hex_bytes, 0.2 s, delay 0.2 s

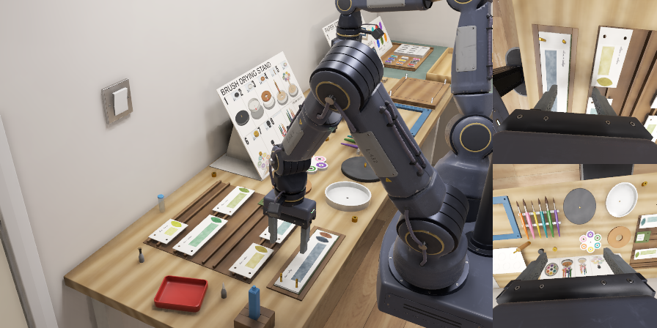R 280 519 1447, 0 100 0, -51 0 -86, 110. L 84 743 962, 0 100 0, -86 0 51, 67. Camera 790, -1 48 87, 100 2 0

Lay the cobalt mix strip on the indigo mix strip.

8018008008008008000006AC92082F80080080063F
